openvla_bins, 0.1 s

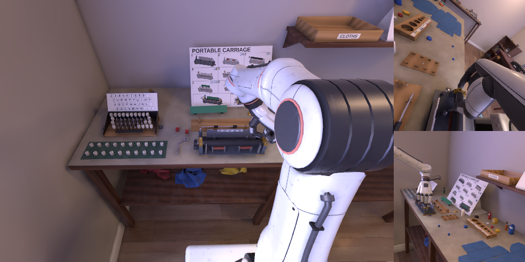R 275 31 766, 0 70 71, 96 19 -19, 3, tips 20 48 154, 26 81 156, 10 64 89, -14 61 79, -31 60 72. Base. Camera 628, 0 -71 -71

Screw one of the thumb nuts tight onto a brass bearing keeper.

128 128 128 128 113 113 8 128 127 128 128 129 128 128 128 128 128 128 128 128 128 128 128 128 128
